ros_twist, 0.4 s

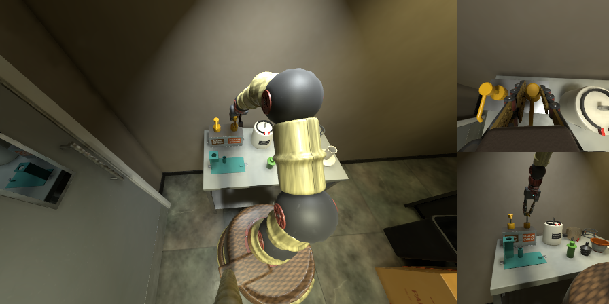R 716 -112 250, 55 -10 -83, -17 -99 0, 32. Camera 46 167 933, 52 -18 -83, -33 -94 0

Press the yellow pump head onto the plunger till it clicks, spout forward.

twist: {linear: {x: 0.000, y: 0.001, z: -0.037}, angular: {x: 0.02, y: -0.01, z: 0.00}}
gripper: {position: 0.052}
